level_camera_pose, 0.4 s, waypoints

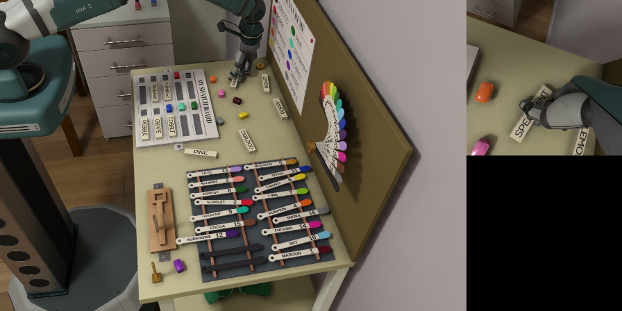R 40 822 1059, -19 80 -57, 25 60 76, 0, tips 52 51 116, 20 45 120, 5 40 64. Base. Camera 1633, 1 75 67, 100 -2 0
R510706515481580443525560576000t500500500i500500500m500500500 B500500500

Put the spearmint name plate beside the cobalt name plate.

R510704515481580443525560576000t495498502i500497498
